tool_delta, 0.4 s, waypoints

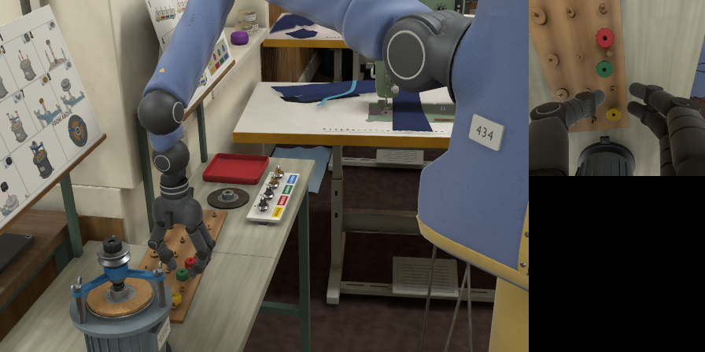R -212 858 1324, 1 100 1, 95 -1 -31, 33, tips 0 -29 176, 15 27 178, -15 27 178. Base. Camera 936, -2 44 90, 100 4 0

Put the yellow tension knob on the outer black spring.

R447496508501500447501t500500500i500500500m500500500 B500500500
